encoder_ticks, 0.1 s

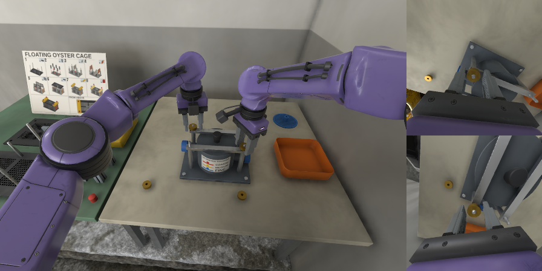R joints 148 -2 18 87 12 -74 103, 539 -125 142, 0 0 -100, 89 46 0, 40. L joints 107 0 72 38 -29 -113 -97, 636 43 142, 0 0 -100, 18 -98 0, 40. Torso joints 614. Base. Camera 133 1 556, 74 1 -68, 1 -100 0
3732,2030,2252,3035,2179,1210,3224,40,3262,2048,2868,2483,1722,764,946,40,614,0,0,2048

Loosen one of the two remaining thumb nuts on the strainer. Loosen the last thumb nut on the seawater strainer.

3755,1943,2169,3037,2316,1216,3577,40,3238,2051,2935,2476,1674,729,520,40,613,0,0,2048
